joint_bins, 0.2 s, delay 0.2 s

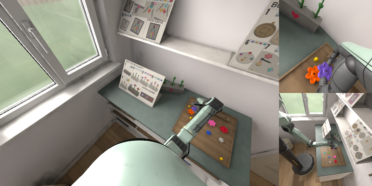R joints 51 31 80 15 -81 -26, 548 -469 874, -6 2 -100, 92 -40 -7, 23, tips 23 27 129, 22 85 131, 8 53 79, -13 50 70. Torso joints 642. Base. Camera 107 -1 1618, 64 0 -77, 0 -100 0

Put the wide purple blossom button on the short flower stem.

113 130 135 123 122 139 17 128 130 128 128 127 128 128 129 127 128 128 127 128 128 128 128
